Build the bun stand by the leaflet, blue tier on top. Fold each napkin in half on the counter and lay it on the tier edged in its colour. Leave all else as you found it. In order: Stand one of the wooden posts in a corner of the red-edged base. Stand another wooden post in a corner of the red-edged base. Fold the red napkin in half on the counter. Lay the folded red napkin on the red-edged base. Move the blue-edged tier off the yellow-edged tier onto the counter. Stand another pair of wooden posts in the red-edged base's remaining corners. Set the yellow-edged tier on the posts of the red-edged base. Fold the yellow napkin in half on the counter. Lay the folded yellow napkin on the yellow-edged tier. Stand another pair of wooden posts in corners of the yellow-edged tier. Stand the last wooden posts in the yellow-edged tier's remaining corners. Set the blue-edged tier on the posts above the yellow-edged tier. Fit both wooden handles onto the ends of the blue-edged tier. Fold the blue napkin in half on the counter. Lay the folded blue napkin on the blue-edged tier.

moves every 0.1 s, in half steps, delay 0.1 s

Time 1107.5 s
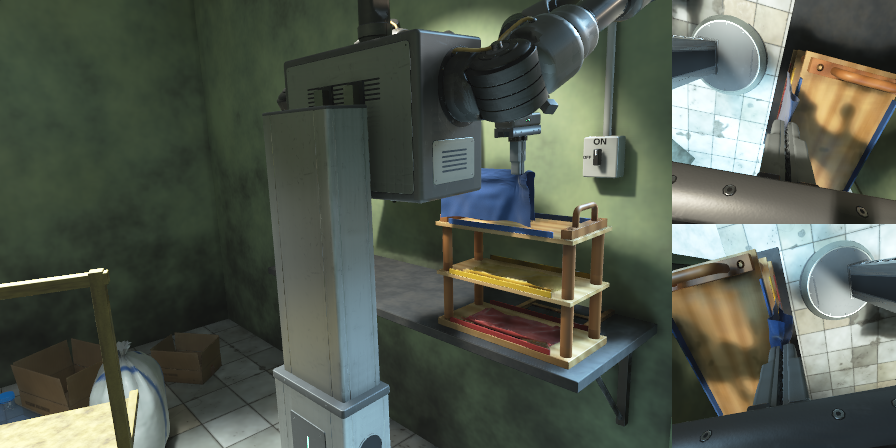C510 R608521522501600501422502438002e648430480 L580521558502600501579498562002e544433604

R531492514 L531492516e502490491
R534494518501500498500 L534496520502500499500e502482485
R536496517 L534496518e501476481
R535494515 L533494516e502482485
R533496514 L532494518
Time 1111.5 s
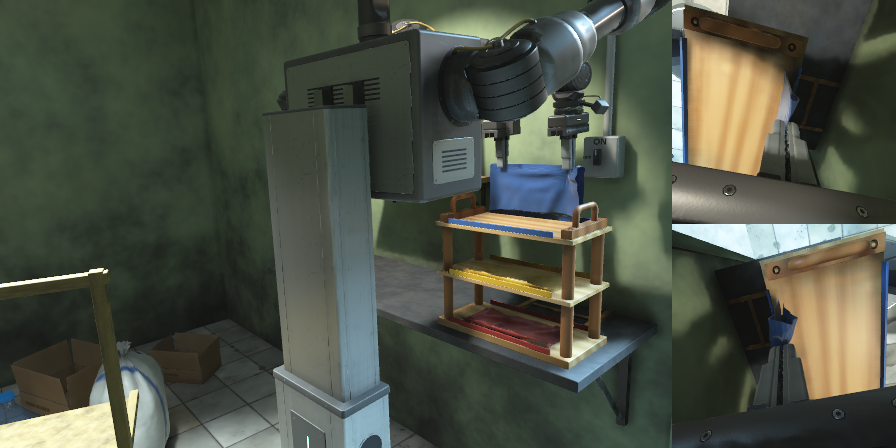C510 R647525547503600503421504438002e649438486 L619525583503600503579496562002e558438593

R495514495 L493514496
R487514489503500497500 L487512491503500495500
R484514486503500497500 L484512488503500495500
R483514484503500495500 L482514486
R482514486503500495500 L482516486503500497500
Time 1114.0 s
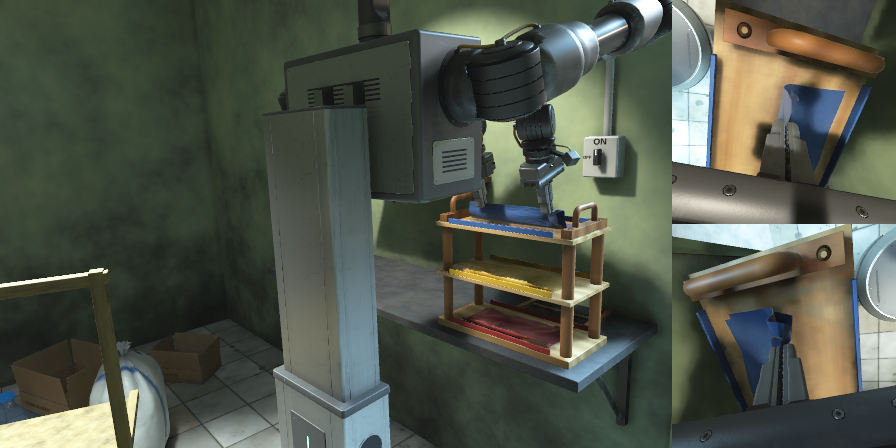C510 R628549532522596518424528441002e653450489 L600549568523596517575472559002e558448599

R487518489503500495500 L485518490505500495500
R487516489503500495500 L485516490505500495500
R489512489503500495500 L487514491503500497500
R489510491503500495500 L490512492503500497500
R490510492503500495500 L490510492503500497500
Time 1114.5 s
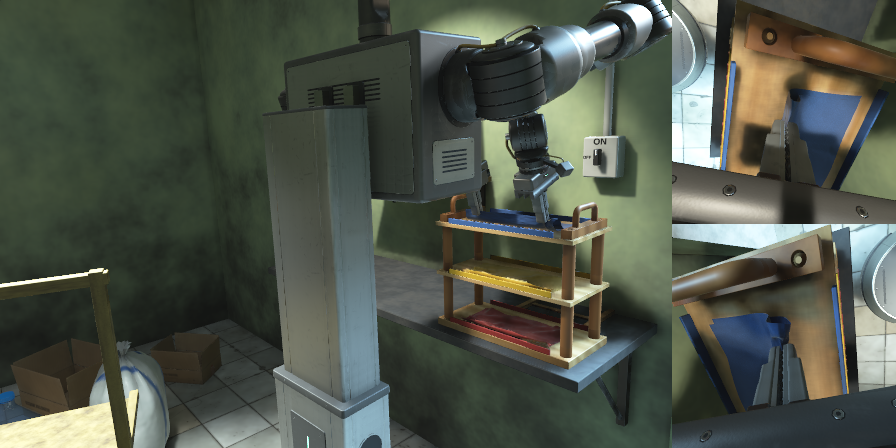C510 R625553529526594520425533442002e651452494 L597553565526594520574467558002e561451597

R489512491503500495500 L488510493503500497500
R492510492503500497500 L490508492503500497500
R492508492503500497500 L490508494503500497500
R492506492 L492506494503500497500
R494504493501500498500 L492504494
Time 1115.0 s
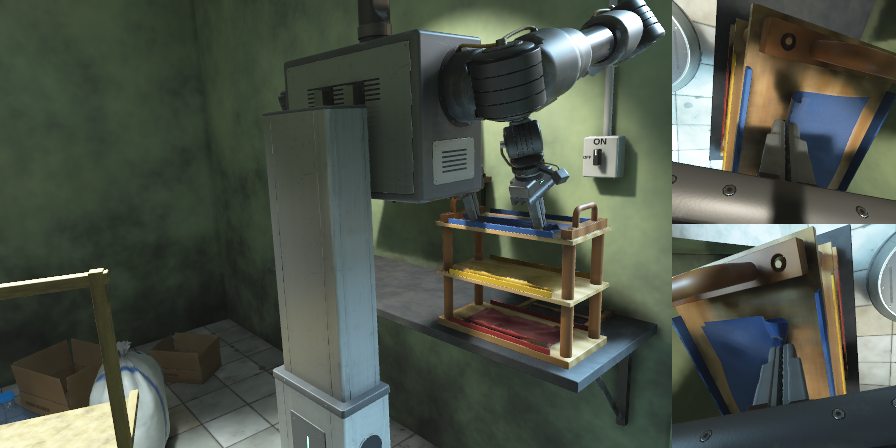C510 R622555528528593523427536443002e649454498 L594555564529593522573464557002e563452594

R495502495 L493502496
L495502497502500499500
R497502497499500498500
L498500501
hold
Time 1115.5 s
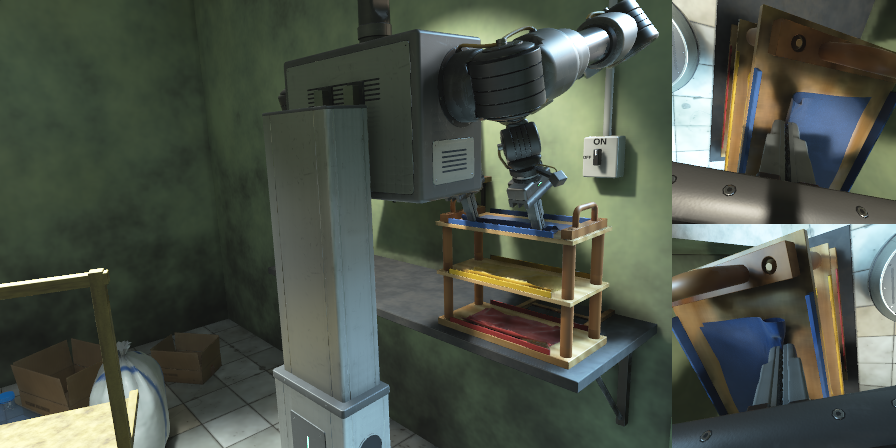C510 R621555527530593523427538443002e648455500 L593555563529593523573463557002e564453593

hold
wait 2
R499498498500500500511 L498498501500500500511
R499496498500500500514 L498496499500500500515
R498494499
R498496499500500500504 L499498498500500500503
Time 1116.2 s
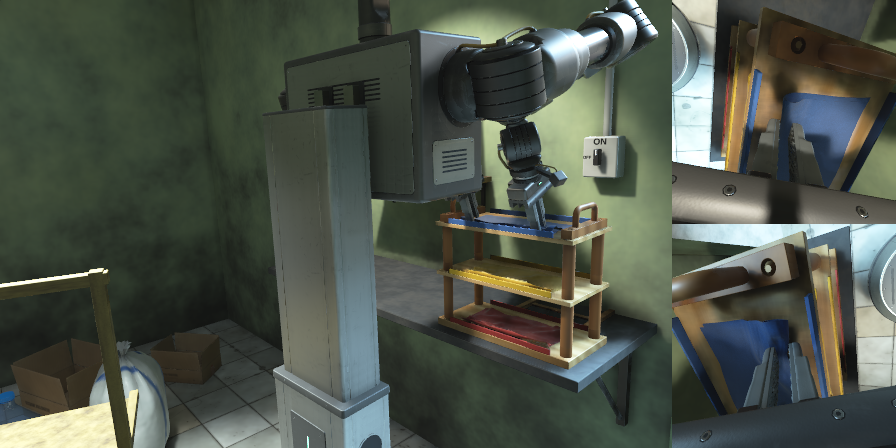C510 R621555527529593523427537443016e647454499 L593555563530593523573463557017e564452593

L498498499
R498498501500500500503 L498498499500500500503
hold
L499498498
hold
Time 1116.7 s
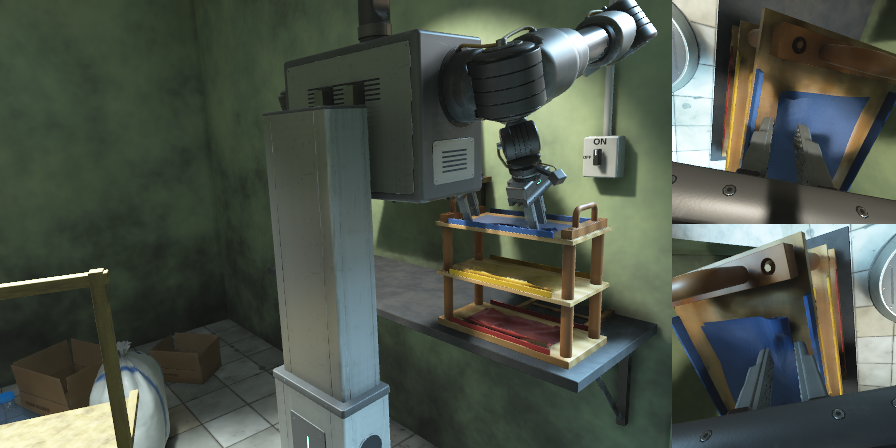C510 R621555526529593523427537443023e647454500 L593555563529593523573463557023e564452593

hold
hold
R499498498
R498496499499500502500 L498496499498500501500
R498492499 L498492499497500503500
R498490499497500503500 L498490499
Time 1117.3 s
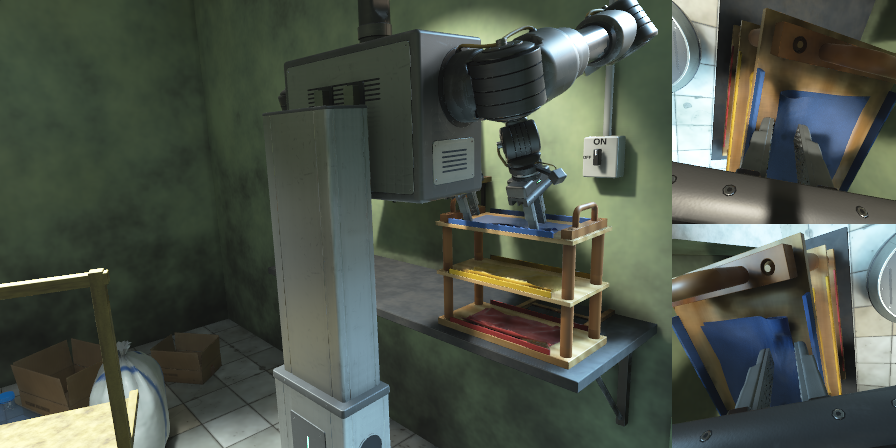C510 R621554526529593523427536443023e648453499 L592554562529593522574464557023e563451593

R497490497497500503500 L498490499497498503500
R497490497497500505500 L495490497497498505500
R499488496494500508500 L498488499496500507500
R502486499492500510500e511480472 L501486502492500510500
R504482501491500513500e515480465 L503482503489500511500
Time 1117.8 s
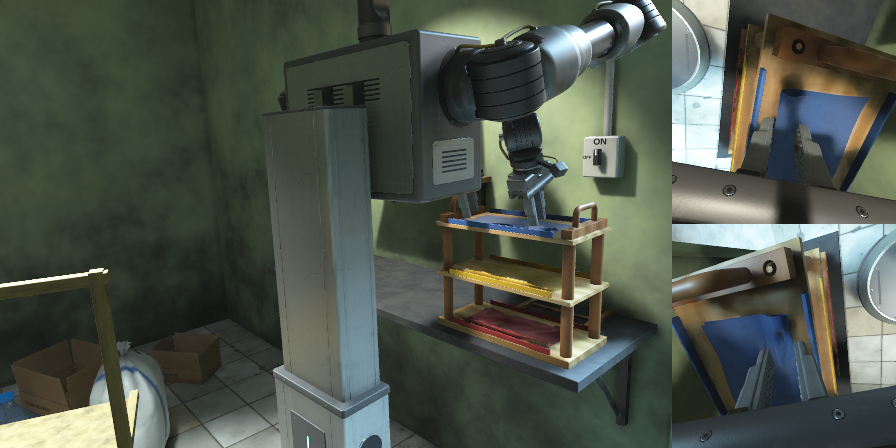C510 R620551526523595518425530441023e650450494 L592551562523595519575470559023e561449595

R505478503488500516500 L504478505487500514500
R505476503486500516500 L502478508488500516500e476480519
R507478502488500516500 L504478507488500516500e480484516
R506482500489500513500 L504480505489500513500
R506486500492500510500 L502486501491500511500
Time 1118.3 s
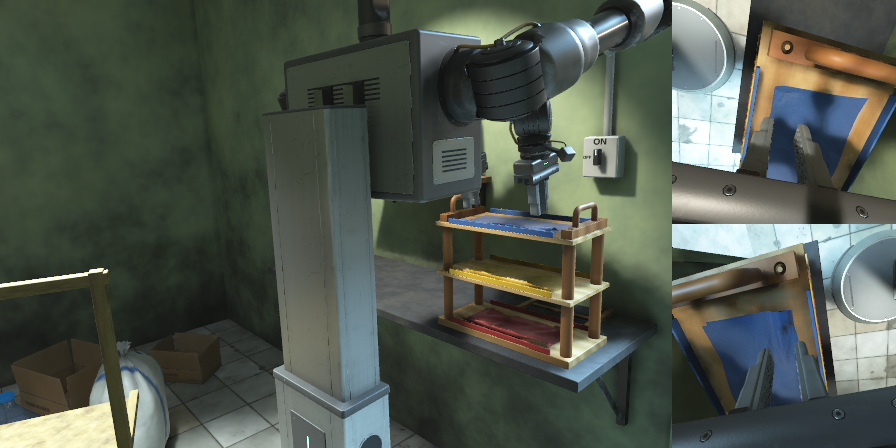C510 R622546526511599508422514439023e653446486 L593546564511599509578486561023e555445601

L501494502
R500498500499500502500 L499498502499500502500
R498500501
hold
hold
R503504497498500501496 L498496499500500500508
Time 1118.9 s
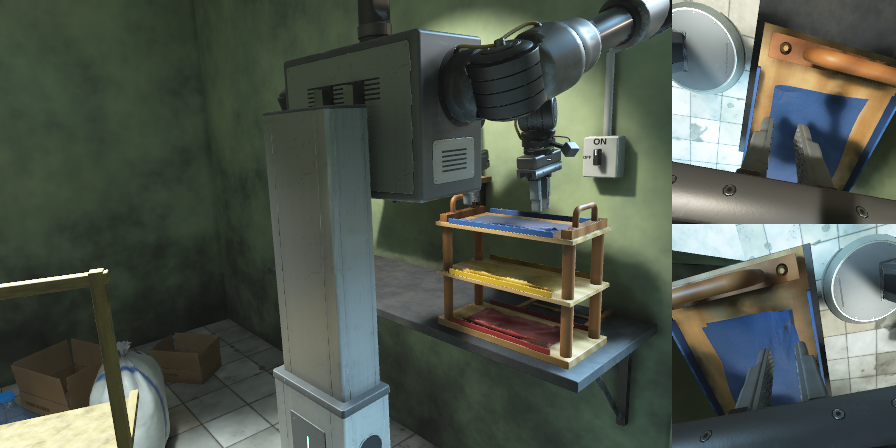C510 R622545526508599506422510439023e654446484 L593545564508599506578489561023e555445601

R507510494499500502491 L496492499500500500515
R509516489497500505500 L494486500
R511520487495500505490 L490480501499500502507
R511520487495500505500 L490478501
R511520487495500505500 L490478501499500502508
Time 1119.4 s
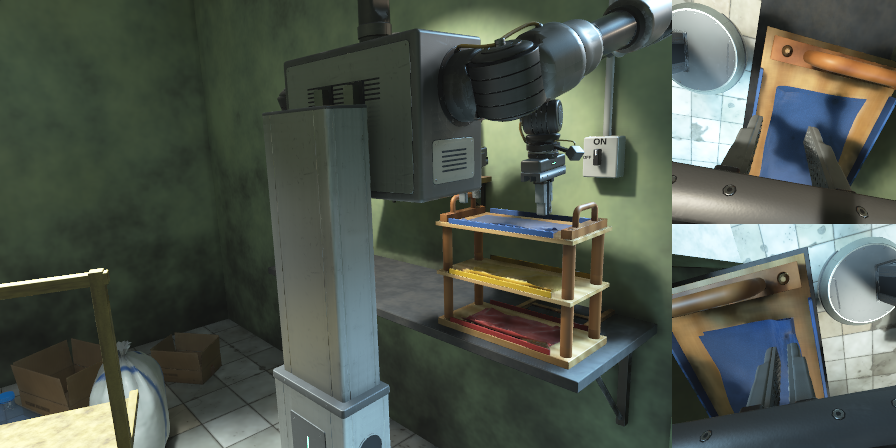C510 R624548524505600504422506438009e657450482 L591542564508600506578490562045e553442602

R509520489495500505500 L487480499
R506518492497500505500 L484480500499500502510
R503516495499500502500 L482480501
R501516498 L482480501499500502508
R500516500498500501500 L481482499
